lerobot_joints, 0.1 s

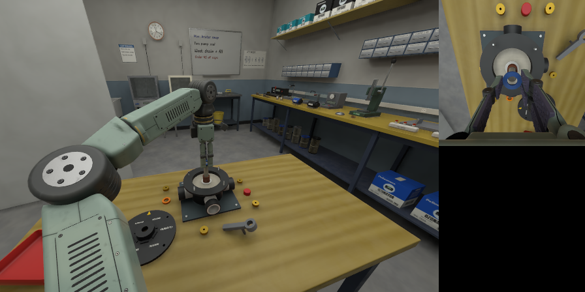R joints -18 119 79 76 63 106 37, 709 -229 173, 0 0 -100, -98 19 0, 34. Torso joints 566. Base. Camera 238 -43 468, 80 -42 -43, -46 -89 0
{"j1.pos": -18.3, "j2.pos": 118.9, "j3.pos": 79.1, "j4.pos": 76.0, "j5.pos": 63.5, "j6.pos": 106.1, "j7.pos": 36.5, "grip.pos": 28, "t1.pos": 565.9, "forward.pos": 0.0, "left.pos": 0.0, "turn_left.pos": 0.0}

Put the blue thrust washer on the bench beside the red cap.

{"j1.pos": -17.9, "j2.pos": 119.1, "j3.pos": 79.1, "j4.pos": 75.8, "j5.pos": 63.4, "j6.pos": 106.3, "j7.pos": 36.2, "grip.pos": 24, "t1.pos": 566.0, "forward.pos": 0.0, "left.pos": 0.2, "turn_left.pos": 0.0}
